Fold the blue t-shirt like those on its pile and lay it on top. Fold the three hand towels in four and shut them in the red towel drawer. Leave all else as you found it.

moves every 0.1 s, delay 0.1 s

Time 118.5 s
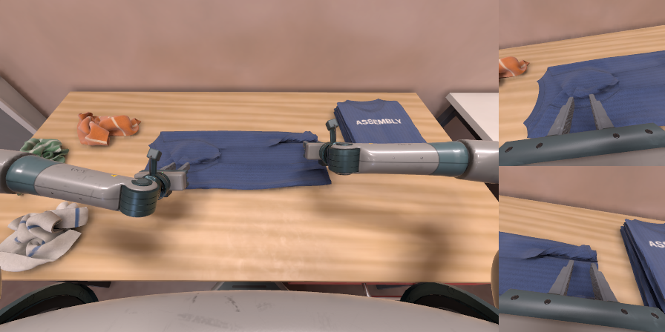C555 R560645379498567574600501501040e639576305 L441643352501566575600499500038e359573303 E500555

R509482489487498503500 L486483493487502497500
R511481489487498503497 L484482493487502497497
R513480490487498503500 L481481494487502497500
R515479491487498503497 L480480494487502497500e480464474
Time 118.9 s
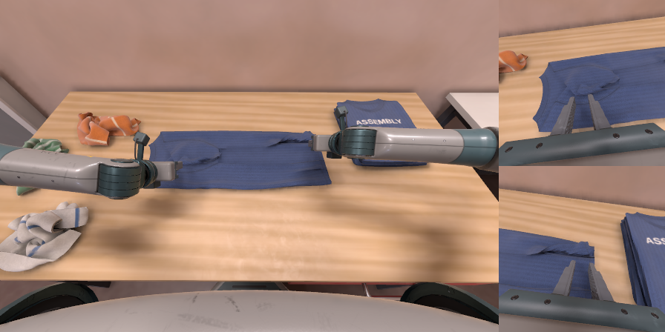C555 R562640376494577564600505503032e643568303 L437638350505576564600495498032e353562297 E500555

R516477492487498503500 L477479495487502497500
R518475492487498503497 L475479496486502497495
R520473493487498503500 L473478496486502497500
R522472494487498503500e511471488 L471476497487502497497
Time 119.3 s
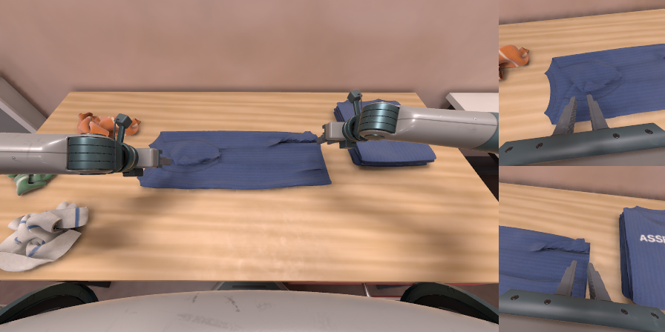C555 R567634373491585552600508504026e648560299 L429632348509585552600492496027e346551288 E500555

R523470494487498503500e510473488 L469475497487501496500
R524469495487498503495 L467474497487501497500
R524468496487498503500 L467474497487502497500
R524470497488498503500 L468475497488502497496
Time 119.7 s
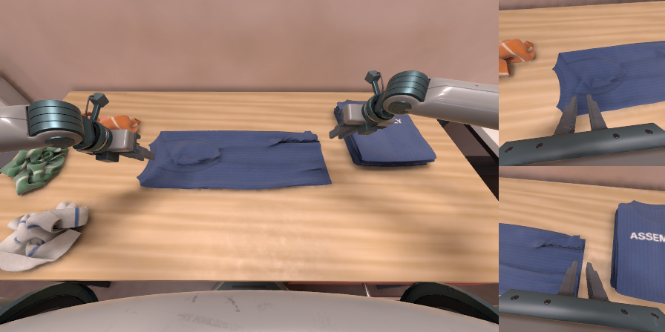C555 R575624372487591539599512505021e651551295 L420624348513591539599488496024e341545276 E500555

R521474498490498503500 L472478498490502497500
R517479498492499502500 L477482499492501498500
R511486499 L486489499
L493494499
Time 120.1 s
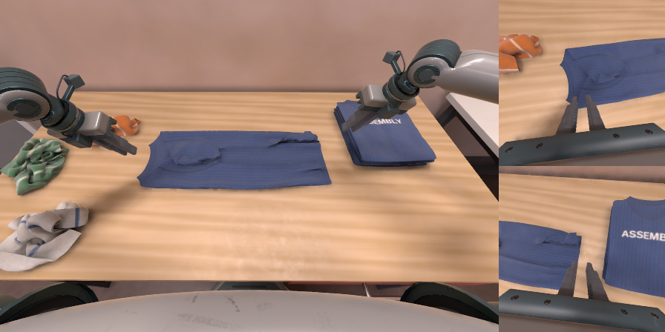C555 R582616371483595528599516505021e653547292 L410617347517595528599484496020e338543269 E500555

hold
hold
hold
B500504500
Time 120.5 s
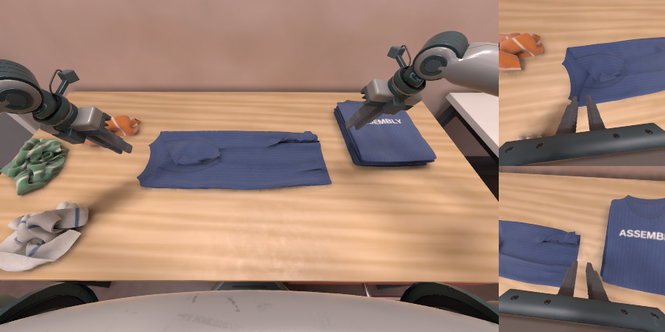C555 R583614371483595525598517505021e653546292 L408615347517595526599484496020e338543269 E500555

B500516500
B500532500
B499546500
B499554500
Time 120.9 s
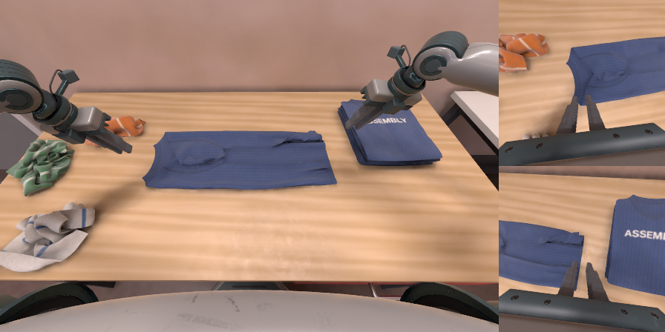C555 R582615371482595525598517505021e653546292 L407615347516595526599485496020e338543269 E500555

B499556500
B499550499
B499538499
B500521500
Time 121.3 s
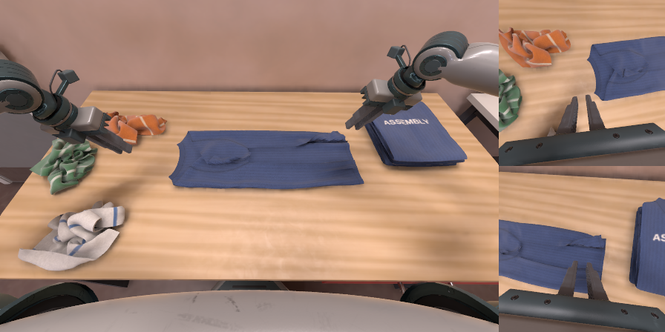C555 R584614371483595526599516505021e657546292 L409616347517595526598483496020e342543269 E500555

hold
hold
R503500499
hold
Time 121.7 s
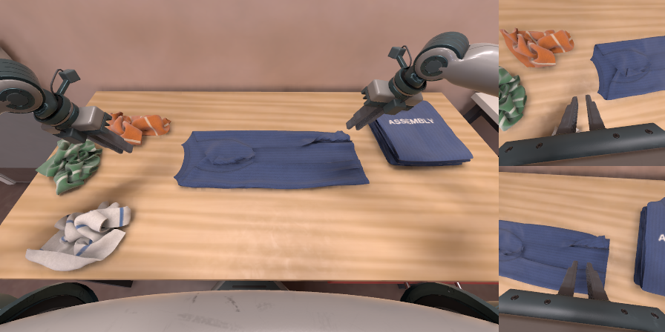C555 R583615371483595525598517505021e653546291 L409615347517595526599484496020e338542269 E500555

hold
hold
hold
hold
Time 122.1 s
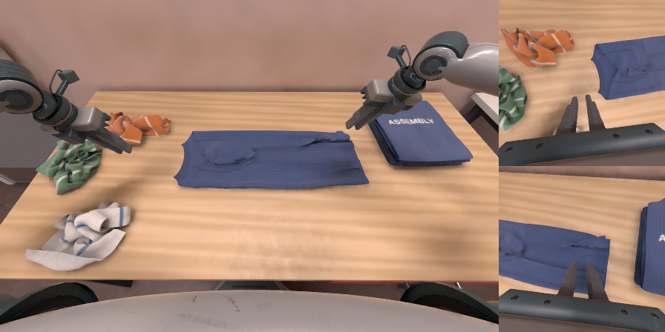C555 R583614371483595526599516505021e654546292 L408616347517595526599484496020e339543269 E500555

hold
hold
hold
hold
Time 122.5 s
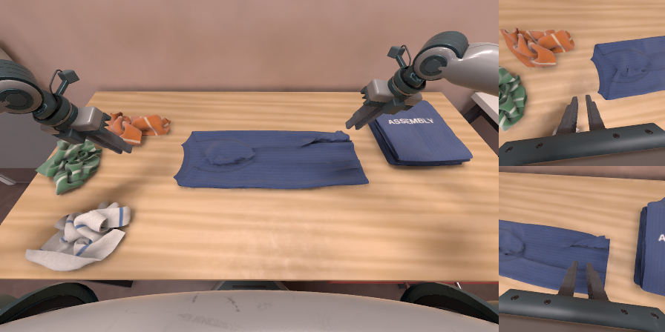C555 R583614371483595526598517505021e653546292 L408615347517595526599484496020e338543269 E500555

R496500502 L506499506
R492502506500500500497 L512500514499500501503
R485505512499500500500 L520501525498500502500
R481508517498500500497 L526502533497500503500
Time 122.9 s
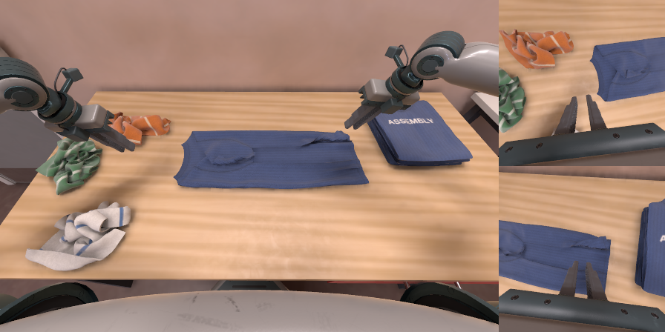C555 R582615372483595525598517505018e653546293 L410616350516595525599484496023e339542272 E500555

R477510520 L530504539497499503500
R476511520498500500497 L532506541497499503500
R476512520 L532508540497499503500e537490560
R477513519499500500500 L531509539497499504503e538494557
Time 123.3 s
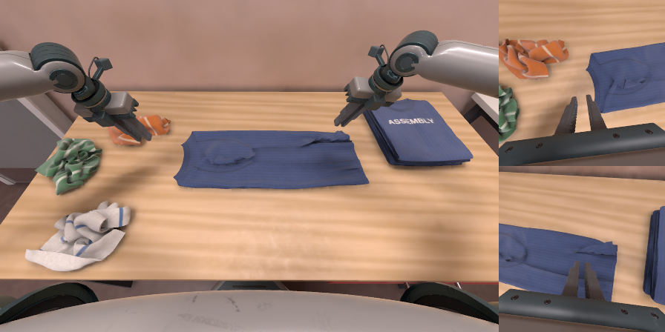C555 R575618378483596523598517504012e647547301 L419617362513597522599487497023e347539288 E500555

R478515519499500500500 L530511538497499504500e539495553
R479516518498500500496 L528513537497499504500e539501549
R480518517 L527515535497500503500e539502545
R481518516498500500500 L525516533497500503503
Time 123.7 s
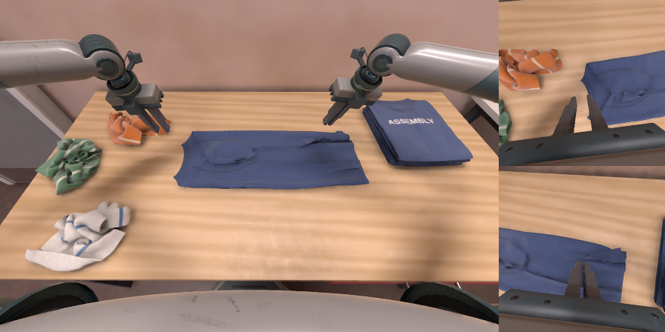C555 R567623385483596521599517504007e640549310 L429621375509598517600492499026e359538306 E500555

R483519516 L523517531497500503500
R484519515499500500493 L522519529497499504500
R485520514499500500500 L520520527497499504500
R486521513499500500500 L519521526497499503503
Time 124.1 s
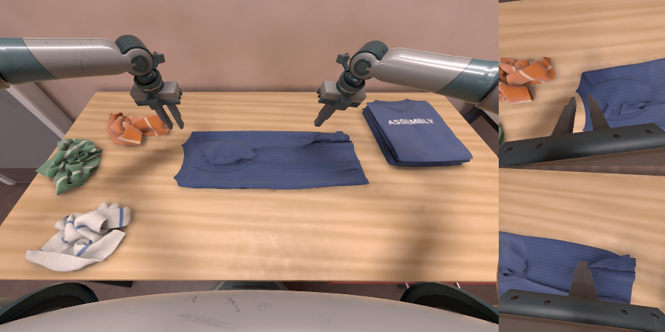C555 R562630390483597519599517504000e633552316 L436628385505599513600495499029e371540318 E500555

R487521513499500500500 L516522524497499503500
R488522512499500500500 L515523523498499503500
R489523511 L513526521498500503500
R490525510e483512512 L512529519e530518520
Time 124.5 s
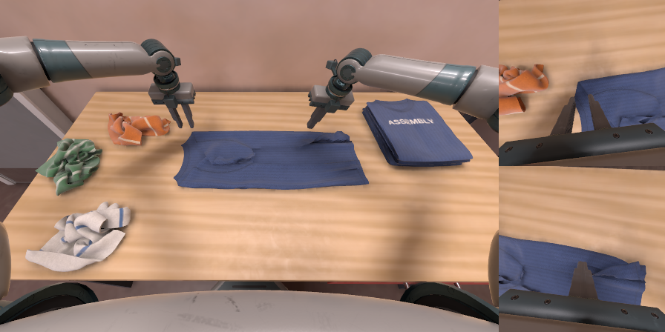C555 R558637394483597517599517504000e627556321 L442635393501600509600499501032e382544327 E500555

R492526508500500500500e488508507 L510533516500500501500e527520515
R493525508e485514509 L508535514
R495522506e487515507 L506532510
R496518504e489514506 L504527507
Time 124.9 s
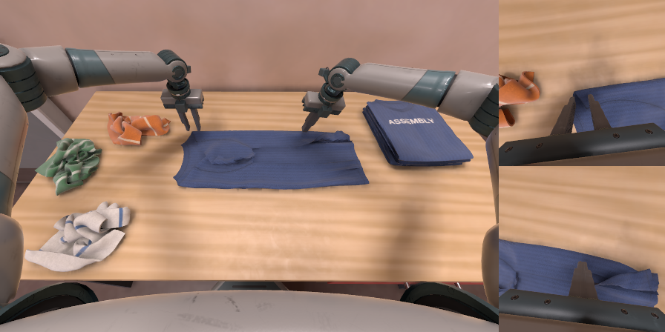C555 R555646397483597517598517504000e623559324 L445646398500600508600500500032e391549332 E500555

R497512502 L502517504
hold
hold
L500499499
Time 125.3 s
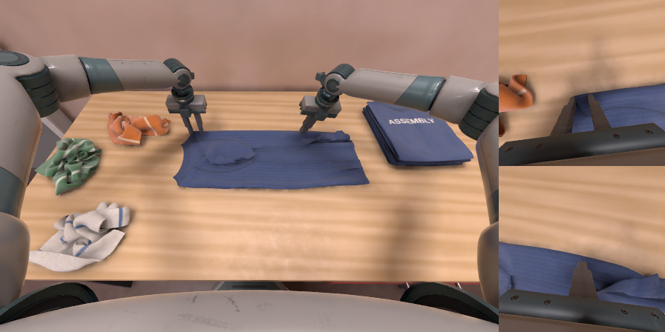C555 R554649398483597517598517504000e621562325 L446651400500600509600500500032e394553333 E500555

hold
hold
L500501499
L500505499
L500508499
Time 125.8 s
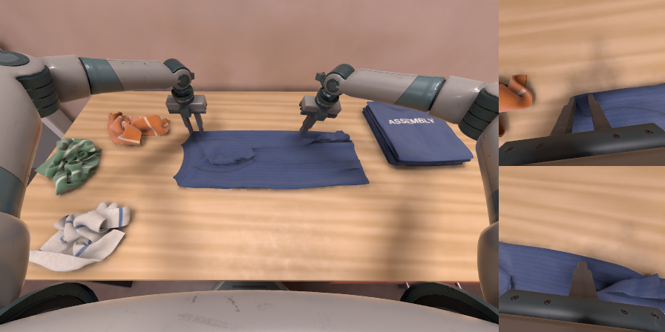C555 R554649399483597517598517504000e621562325 L446652400500600509600500501032e394553333 E500555

L500508500
L500506500
L500504500
L500504499
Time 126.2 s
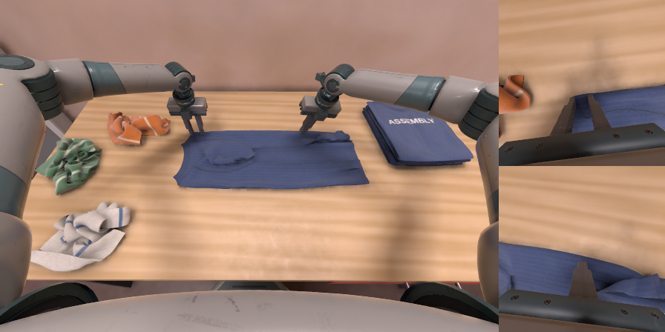C555 R554649399483597517598517504000e621562325 L446654400500600509600500500032e394555333 E500555

L500503499
L499502499
hold
L499501499
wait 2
R504502497
R510506495
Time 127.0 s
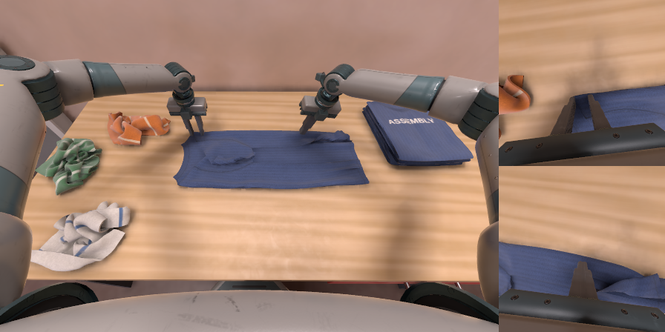C555 R554649399483597517598517504000e620562325 L446654401500600509600500500032e394556334 E500555

R518507493
R524506492
R529503492
R533502492
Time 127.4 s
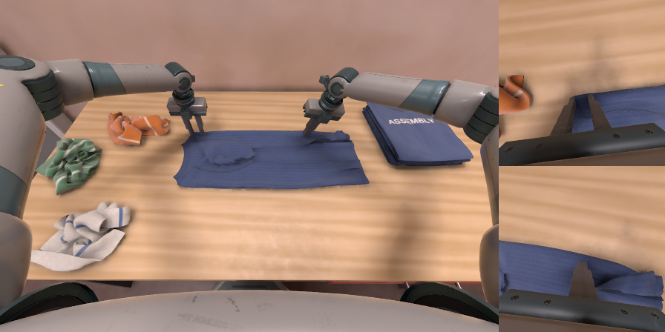C555 R559651397483597517598517504000e624563323 L446654401500600509600500500032e394556334 E500555

R534500493
R535500493
R534499492e517497485
R534499491e516497486 L500502499
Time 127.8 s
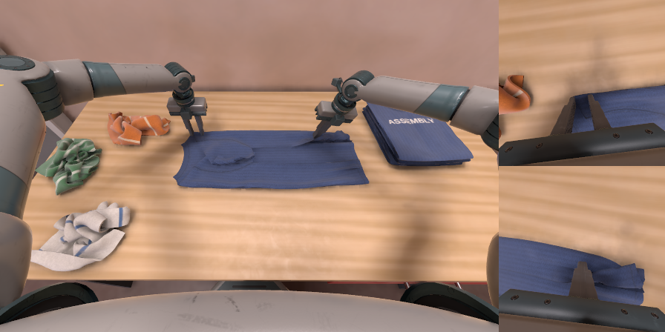C555 R569652395483597517598517504000e630563317 L446654401500600509600500500032e394556334 E500555

R534499490e517497484
R533499489e517499483
R533499488e517500482
R533499487e516499483
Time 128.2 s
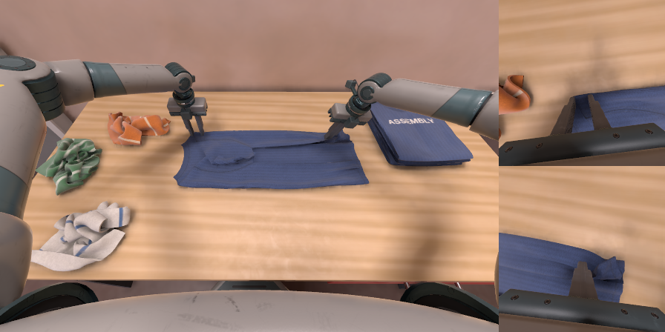C555 R580652392483597517598517504000e636562312 L446654401500600509600500500032e394556334 E500555

R533499487e516498482
R533500486e516499481
R533499485e516499480
R533500484e516499479
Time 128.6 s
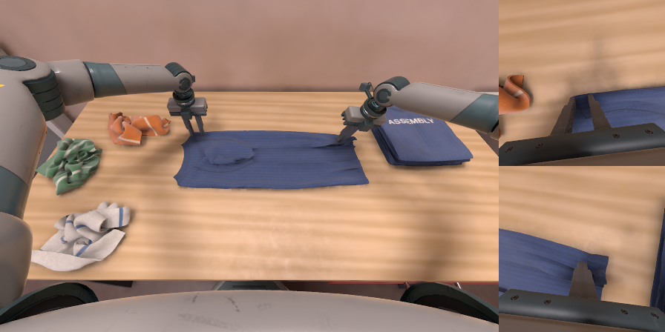C555 R591652389483597517598517504000e642562305 L446654401500600509600500500032e394556334 E500555

R533499483e515499480
R532499483e514497481
R528496485
R524493487
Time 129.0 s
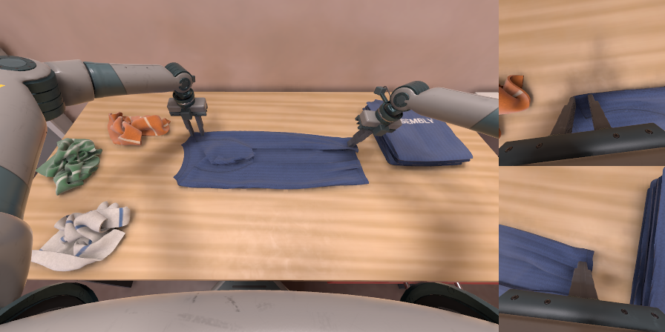C555 R602652384482597517598517504000e648561298 L446654401500600509600500500032e394556334 E500555

R517487490
R509482493
R493476497500500502500
R476473499500499504500
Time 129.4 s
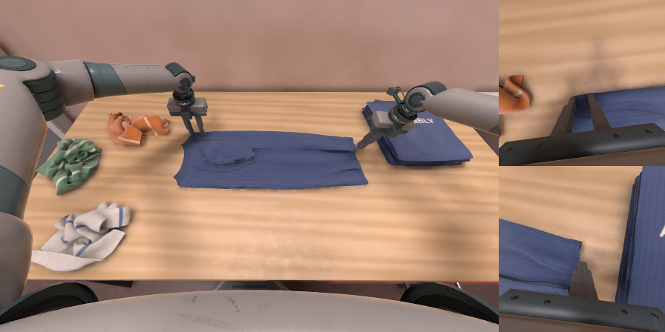C555 R608650380483597517598517504000e651559293 L445654401500600509600500500032e394556334 E500555

R459468501500499506500
R448467502500499506500
R442472502500499507500e488493520
R440480502499499507510
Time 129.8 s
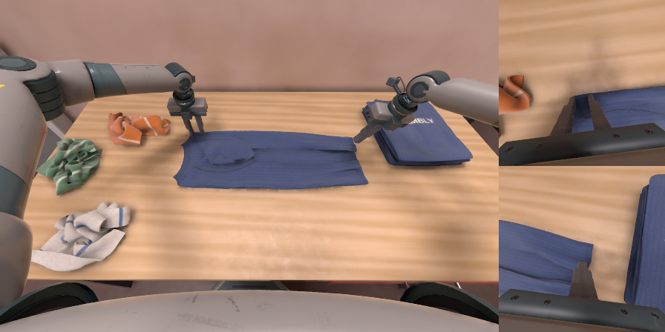C555 R599641380477596517597522504000e651557294 L445654401500600509600500500032e394556334 E500555

R439488502500499506506
R438494501500499505507
R437497501500499504500
R437499501500499504505
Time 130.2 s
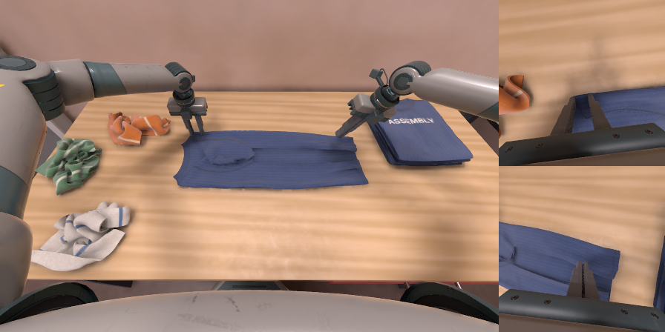C555 R580635381471594517596528505004e647556301 L446654401500600509600500500032e394556334 E500555

R436499501500499504500e474505530
R436499501e472503531
R435499500500499503500e470504531
R435499500500499504504e468505531
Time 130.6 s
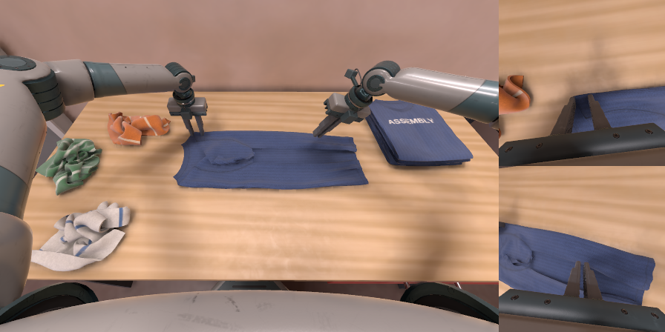C555 R560635382467593516595532506008e639558310 L446654401500600509600500500032e394556334 E500555

R434500501500499504500
R434500500500499504500
R434501500500500504500
R433500500500500504504
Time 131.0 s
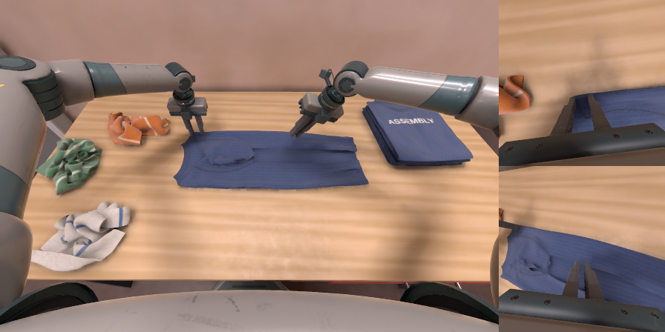C555 R539636382464592516593536507012e629559319 L446654401500600509600500500032e394556334 E500555

R432500500500500504500e456509529
R432500501501499503503e453506529
R431501500501499503500e452506527
R432502500501499504500e451507525
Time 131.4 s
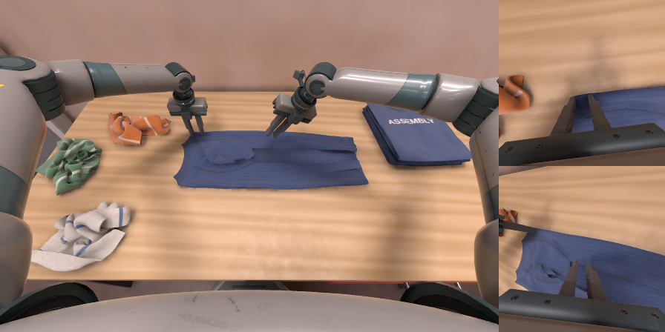C555 R517636383460590515592539507019e616562328 L446654401500600509600500500032e394556334 E500555

R436502499e453510521
R444502499500500503500e458509517
R462501499500500502500
R480500499
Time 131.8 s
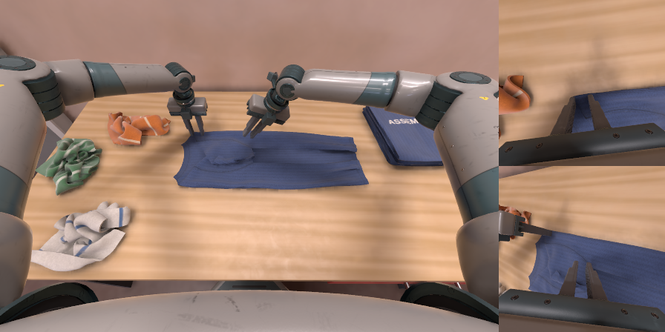C555 R497637383457589515590542508019e601564335 L446654401500600509600500500032e395556334 E500555

R493499499
hold
hold
hold
